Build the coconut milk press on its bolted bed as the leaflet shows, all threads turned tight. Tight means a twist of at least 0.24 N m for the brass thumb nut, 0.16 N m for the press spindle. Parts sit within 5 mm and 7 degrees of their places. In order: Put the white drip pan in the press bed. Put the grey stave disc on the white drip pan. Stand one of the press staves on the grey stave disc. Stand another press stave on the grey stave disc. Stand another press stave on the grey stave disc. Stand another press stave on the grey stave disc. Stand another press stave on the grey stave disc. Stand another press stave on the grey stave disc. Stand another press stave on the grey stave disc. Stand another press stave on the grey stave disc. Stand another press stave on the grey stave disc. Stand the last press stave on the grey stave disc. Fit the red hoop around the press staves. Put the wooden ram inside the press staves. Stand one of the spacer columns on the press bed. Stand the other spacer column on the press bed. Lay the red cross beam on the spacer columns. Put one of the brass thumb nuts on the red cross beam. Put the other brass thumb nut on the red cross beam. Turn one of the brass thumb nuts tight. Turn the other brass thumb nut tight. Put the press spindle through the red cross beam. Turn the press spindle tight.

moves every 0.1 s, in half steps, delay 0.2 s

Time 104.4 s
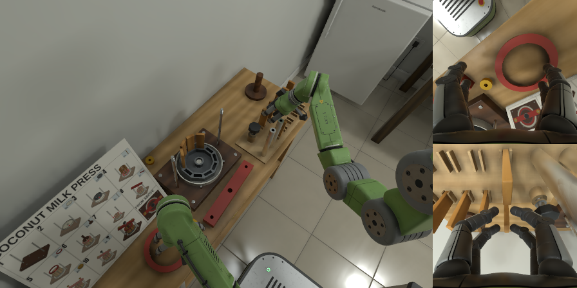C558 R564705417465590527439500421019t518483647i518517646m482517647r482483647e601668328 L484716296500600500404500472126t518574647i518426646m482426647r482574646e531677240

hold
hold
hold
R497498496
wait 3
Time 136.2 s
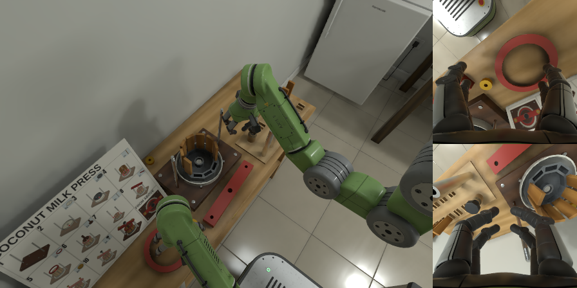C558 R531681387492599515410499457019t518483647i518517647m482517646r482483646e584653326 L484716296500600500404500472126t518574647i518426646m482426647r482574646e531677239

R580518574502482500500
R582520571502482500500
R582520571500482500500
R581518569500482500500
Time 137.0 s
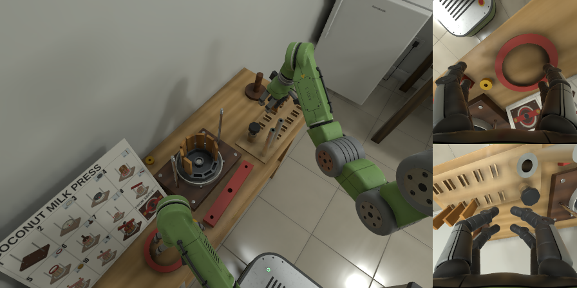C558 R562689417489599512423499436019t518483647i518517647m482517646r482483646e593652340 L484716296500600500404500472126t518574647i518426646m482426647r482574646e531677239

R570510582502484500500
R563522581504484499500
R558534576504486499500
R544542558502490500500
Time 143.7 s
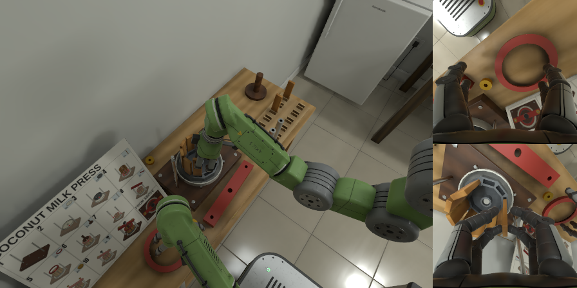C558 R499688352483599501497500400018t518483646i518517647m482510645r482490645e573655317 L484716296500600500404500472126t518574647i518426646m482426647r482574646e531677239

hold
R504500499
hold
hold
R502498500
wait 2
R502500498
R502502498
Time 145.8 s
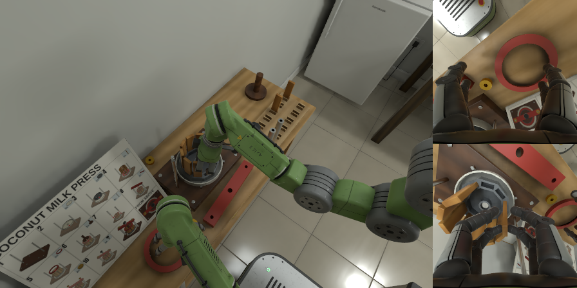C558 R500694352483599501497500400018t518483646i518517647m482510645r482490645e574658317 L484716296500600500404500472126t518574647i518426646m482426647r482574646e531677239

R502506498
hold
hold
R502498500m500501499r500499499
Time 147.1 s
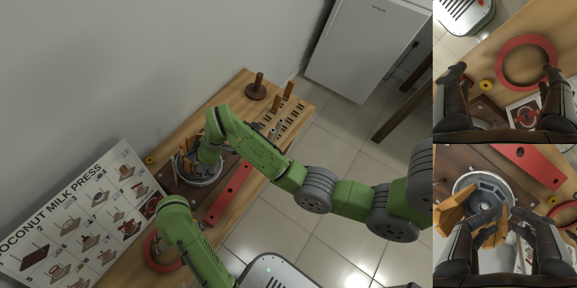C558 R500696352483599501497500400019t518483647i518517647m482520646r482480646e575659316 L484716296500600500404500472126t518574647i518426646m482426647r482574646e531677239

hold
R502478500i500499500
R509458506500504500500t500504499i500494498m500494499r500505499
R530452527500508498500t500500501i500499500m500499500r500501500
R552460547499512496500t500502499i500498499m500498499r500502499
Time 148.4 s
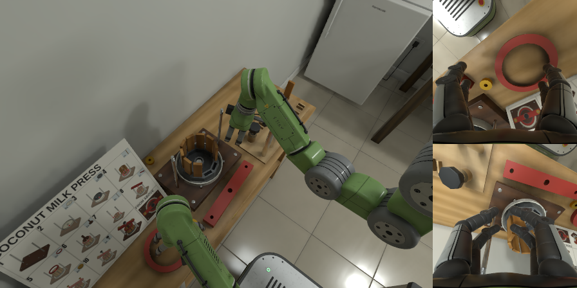C558 R527687380489599503470499405018t518483646i518517647m482517647r482483647e582653324 L484716296500600500404500472126t518574647i518426646m482426647r482574646e531677239

R584498573499524494500
R582496575499524494500
R579498578499522494500
R577500578499522494500
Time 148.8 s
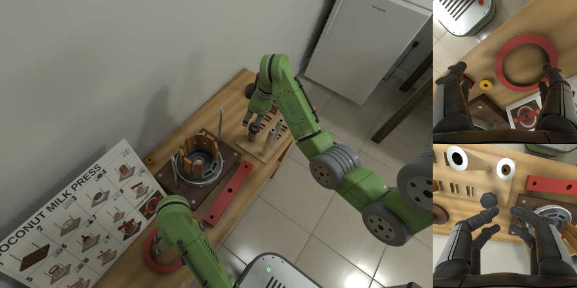C558 R545688395493600503454499411018t518483646i518517647m482517647r482483647e587652331 L484716296500600500404500472126t518574647i518426646m482426647r482574646e531677239

R575506579499520496500
R572512581499518496500e515484556
R570520582
R568524582502506500500
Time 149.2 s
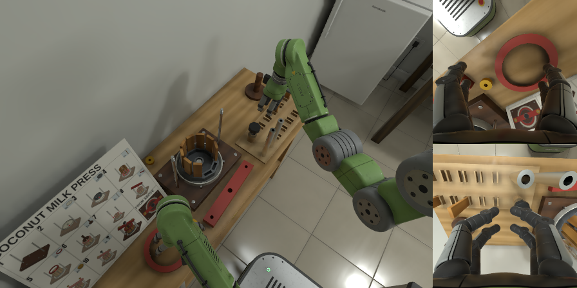C558 R562689415497600501440499420018t518483646i518517647m482517647r482483647e590648344 L484716296500600500404500472126t518574647i518426646m482426647r482574646e531677239

R565530579
R560532574
R546532556
R532530538
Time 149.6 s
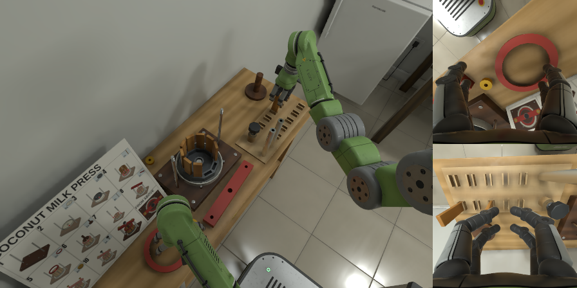C558 R574695430497600501438499421018t518483646i518517647m482517647r482483647e593646354 L484716296500600500404500472126t518574647i518426646m482426647r482574646e531677239

R514530518
R503526505
R498516498
hold
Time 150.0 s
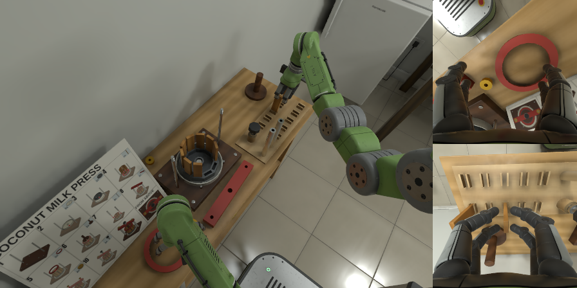C558 R580702437497600501438499421018t518483646i518517647m482517647r482483647e596645361 L484716296500600500404500472126t518574647i518426646m482426647r482574646e531677239

hold
hold
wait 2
R499496496
R499496494
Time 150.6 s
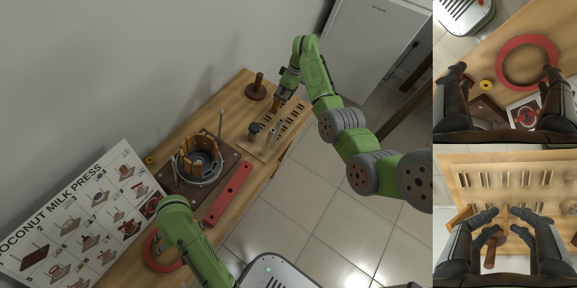C558 R580703438497600502438500421018t518483646i518517647m482517647r482483647e596646360 L484716296500600500404500472126t518574647i518426646m482426647r482574646e531677239

hold
R499498496
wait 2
Rm500483493r500517493
hold
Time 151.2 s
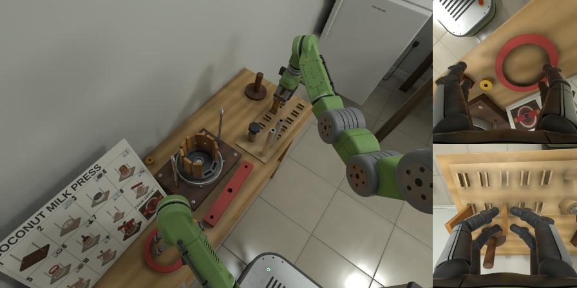C558 R579703437497600502438500421018t518483646i518517647m482517647r482483647e596646360 L484716296500600500404500472126t518574647i518426646m482426647r482574646e531677239

Rm500484492r500516492
Rm500484492r500516492
hold
hold
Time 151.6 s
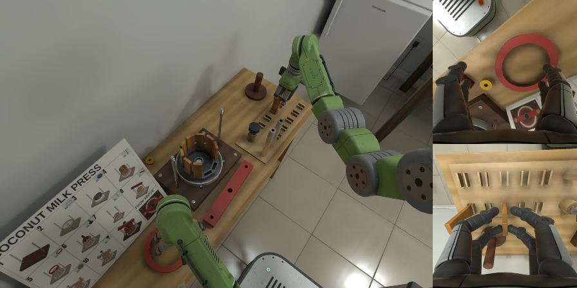C558 R579703437497600502438500421018t518483646i518517647m482511644r482490644e596646360 L484716296500600500404500472126t518574647i518426646m482426647r482574646e531677239

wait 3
R500476498
R495452497500502500500
R481426498500510500500
R464416493500518500500
R444410487500526500500
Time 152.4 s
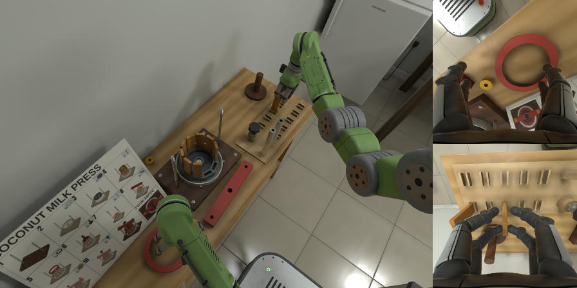C558 R579699437497600502438500422018t518483646i518517647m482510644r482490644e595645360 L484716296500600500404500472126t518574647i518426646m482426647r482574646e531677239

R430418475500530498500
R422430457500532498500
R421446440498534500500
R425462423498536500500e469492457 Le498502502
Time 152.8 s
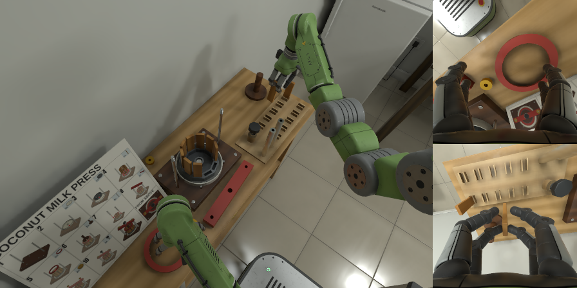C558 R568682435498600503426501433018t518483646i518517647m482510644r482490644e590637361 L484716296500600500404500472126t518574647i518426646m482426647r482574646e531677239

R431474412498536500500e474492444 Le498504502
R437490400498536500500
R445502397498538500500
R450512394498538500500
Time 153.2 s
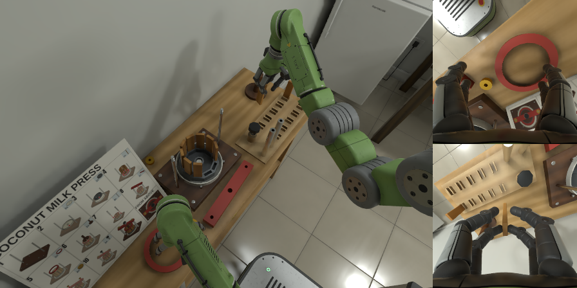C558 R553673421499600504411501454018t518483646i518517647m482510644r482490644e584636351 L484716296500600500404500472126t518574647i518426646m482426647r482574646e531677240

R452516395498538500500
R454522393498538500500
R456524393498538500500
R454528395496538501500
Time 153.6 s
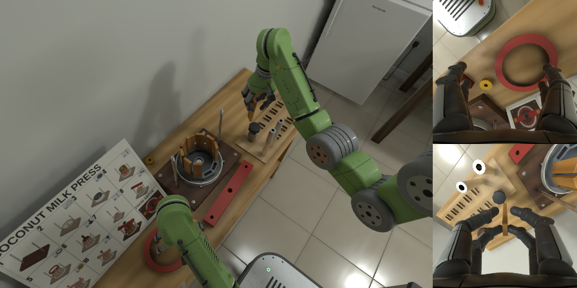C558 R542675400499600504402500479018t518483646i518517647m482510644r482490644e582642337 L484716296500600500404500472126t518574647i518426646m482426647r482574646e531678240

R451528398496536499500
R446528403498534498500
R439526408498532500500
R426522417498530500500
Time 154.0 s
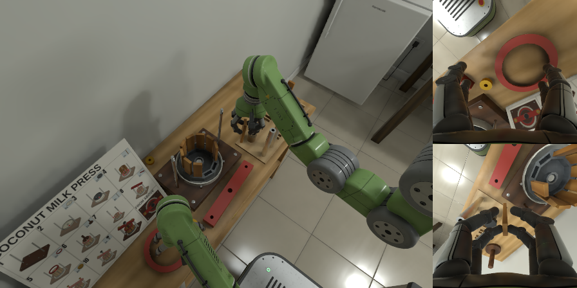C558 R533680378500600504400500506018t518483646i518517647m482510644r482490644e582647325 L484716296500600500404500472126t518574647i518426646m482426647r482574646e531678240

R419516431498528500500
R421508455498520502500
R434504477500514502500
R460508492
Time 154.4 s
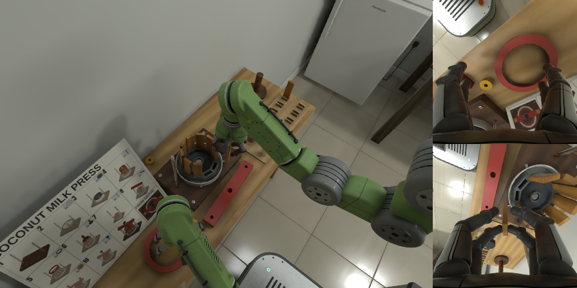C558 R518685361502600503404501528018t518483646i518517647m482510644r482490644e576650319 L484716296500600500404500472126t518574647i518426646m482426647r482574646e531678240

R483516497
R498512500
R504504499
hold
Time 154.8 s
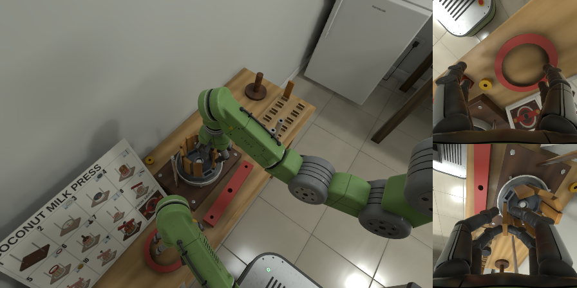C558 R508687358502600503406501534018t518483646i518517647m482510644r482490644e569652320 L484716296500600500404500472126t518574647i518426646m482426647r482574646e531678240

Re509460496 Le500492500
hold
hold
hold
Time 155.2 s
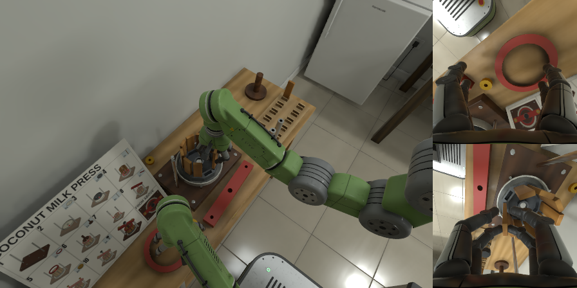C558 R508688358501600503406500534018t518483646i518517647m482510644r482490644e570653320 L484716296500600500404500472126t518574647i518426646m482426647r482574646e531677239

hold
hold
R502498500
hold
hold
R502500500
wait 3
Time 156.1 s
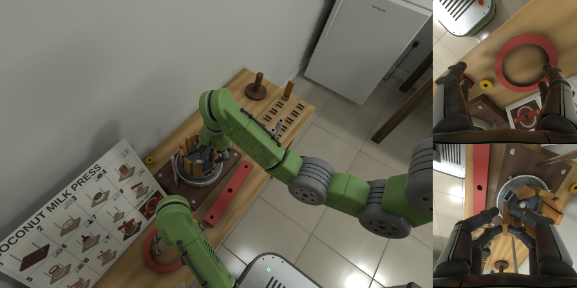C558 R508688358501600503406500534018t518483646i518517647m482510644r482490644e570653320 L484716296500600500404500472126t518574647i518426646m482426647r482574646e531677239

R504500499
R504506499
R504510497
R502510498e498502500
R502510500e498500500
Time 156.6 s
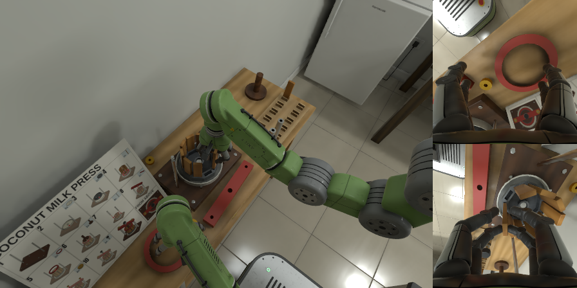C558 R508689358501600503406500534018t518483646i518517647m482510644r482490644e570654320 L484716296500600500404500472126t518574647i518426646m482426647r482574646e531677239

R502510500
R502512498
R502510498
R502510498e500500500
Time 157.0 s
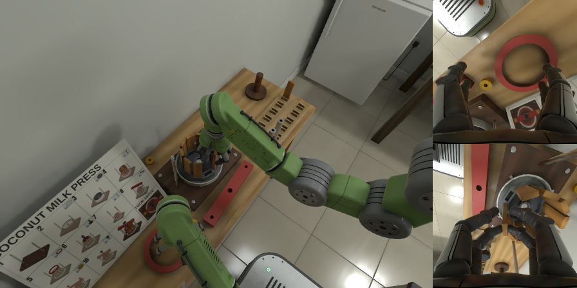C558 R509691358501600503406500534018t518483646i518517647m482510644r482490644e570655320 L484716296500600500404500472126t518574647i518426646m482426647r482574646e531676239

R502510500e500498500
R502510500e498500500
R502510498e498504500
R502508498e498504500
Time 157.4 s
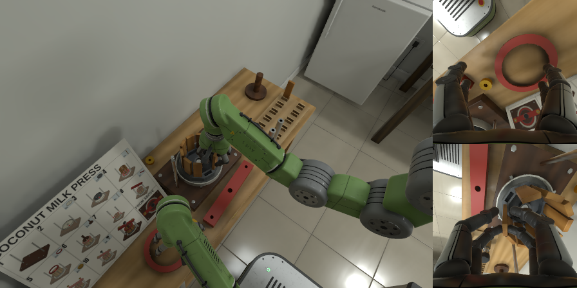C558 R508694358502600503406500534018t518483646i518517647m482510644r482490644e571655320 L484716296500600500404500472126t518574647i518426646m482426647r482574646e531676239

R502506498
hold
hold
Rm500504499r500496499
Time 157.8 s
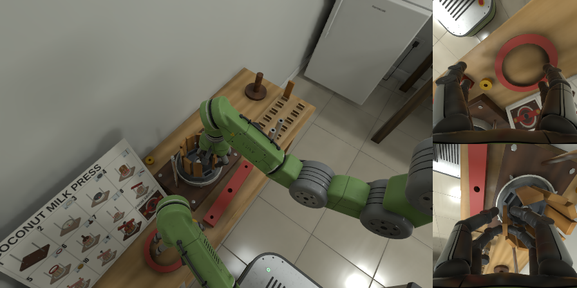C558 R508696358501600503406500534018t518483646i518517647m482510644r482490644e571656319 L484716296500600500404500472126t518574647i518426646m482426647r482574646e531676239

Rm500507498r500493498
Rm500508498r500492498
Rm500509499r500491499
Rm500506503r500494503
Rm500501503r500499503
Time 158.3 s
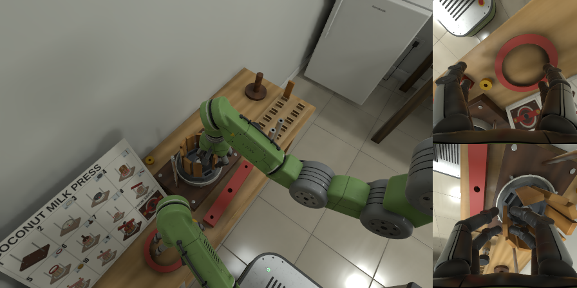C558 R508696358501600503406500534018t518483646i518517647m482516642r482484642e571657319 L484716296500600500404500472126t518574647i518426646m482426647r482574646e531676239

Rm500498503r500502503
Rm500498502r500502502
hold
Rr500500501
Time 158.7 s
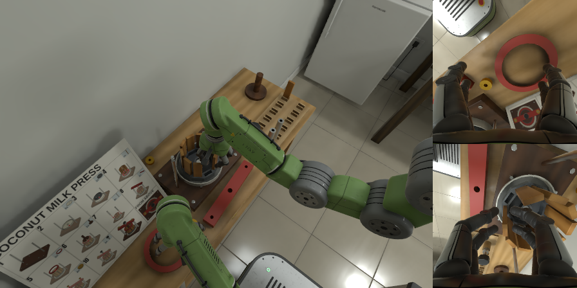C558 R508696358501600503406500534018t518483646i518517647m482520645r482480645e571657319 L484716296500600500404500472126t518574647i518426646m482426647r482574646e531676239

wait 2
R504478501500498500500i500499500m500499500r500501500e500478502 Le498502502
R512458508500496500500t500504499i500493498m500494498r500507498
R534448528502490500500t500500501i500501500m500499500r500502500
R560454547502482500500t500502499i500497499m500497499r500503499
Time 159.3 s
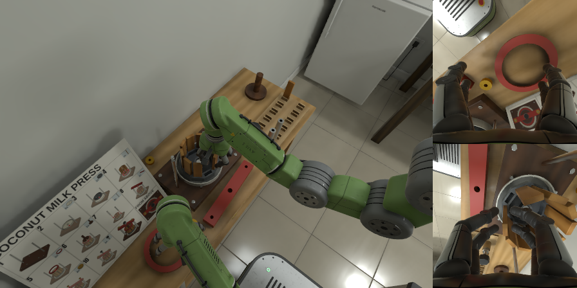C558 R509694358501600503406500534018t518483646i518517647m482519646r482481647e571655319 L484716296500600500404500472126t518574647i518426646m482426647r482574646e531676239

R576464562504476499500t500498500i500503501m500501501r500499501
R582476571504474497500
R583488579505472497500t500498501
R584494581505470497500
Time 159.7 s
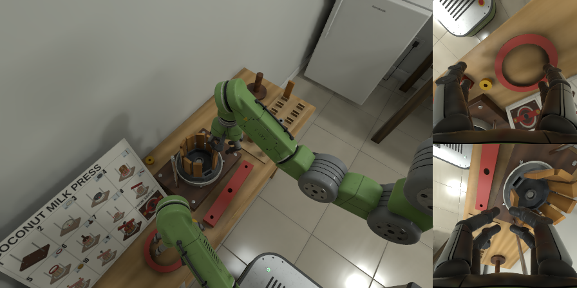C558 R519685367500600505403499523014t518485646i518514646m482516646r482484646e577649321 L484716296500600500404500472126t518574647i518426646m482426647r482574646e531677239

R581500580506470499500i500501500
R581502580506468499500
R580506582506468499500
R578508584508468500500
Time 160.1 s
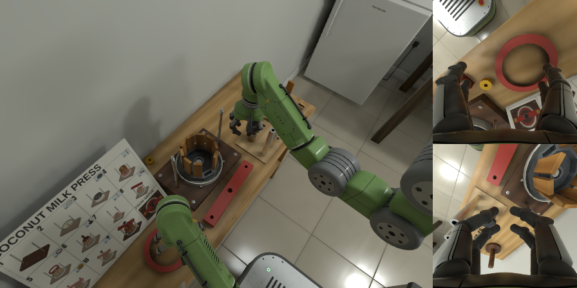C558 R535684384500600508400500502018t518483647i518516647m482517646r482483647e584648325 L484716296500600500404500472126t518574647i518426646m482426647r482574646e531677239

R578510584508466500500
R576510583508466500500
R574510583506468501500
R574510585506466501500
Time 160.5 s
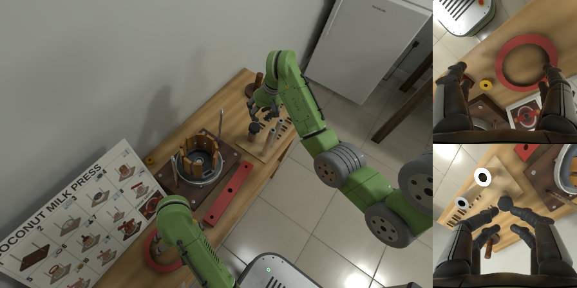C558 R551686402497599512402499478018t518483647i518517647m482517646r482483647e589649331 L484716296500600500404500472126t518574647i518426646m482426647r482574646e531677239

R575508587507466503500
R575508587509468502500
R573508587507470503500
R572510585507470503500
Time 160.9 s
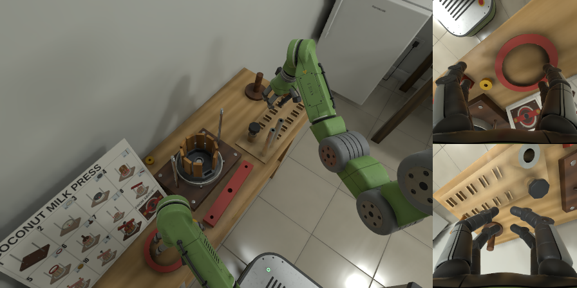C558 R566688420492599514411499455018t518483647i518517647m482517646r482483647e594648341 L484716296500600500404500472126t518574647i518426646m482426647r482574646e531677239

R573510587507470503500
R572512585507472503500
R570516584507472505500e535440571 Le498502502
R567524578507474505500e535442571
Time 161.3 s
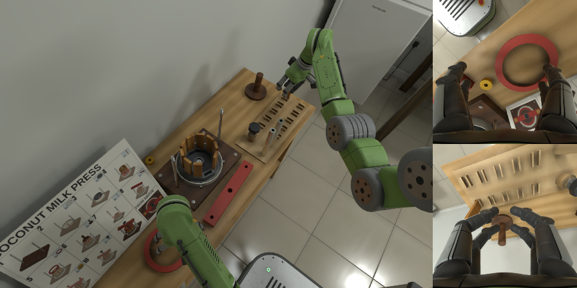C558 R581691439487598514423499436018t518483647i518517647m482517646r482483647e600643355 L484716296500600500404500472126t518574647i518426646m482426647r482574646e531677239

R551536559505480503500e528470558
R532548536504486501500e518500539 Le498498500
R513546514
R502534502
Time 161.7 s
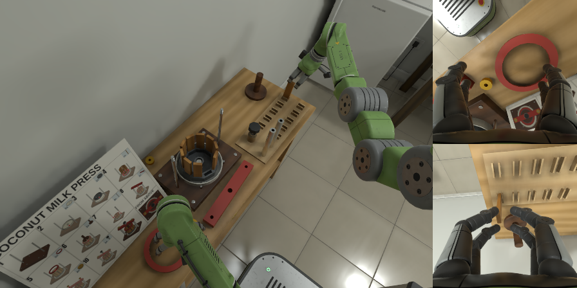C558 R595697455482597514436499423018t518483647i518517647m482517646r482483647e607633369 L484716296500600500404500472126t518574647i518426646m482426647r482574646e531678239

R497518496
hold
hold
R499500496
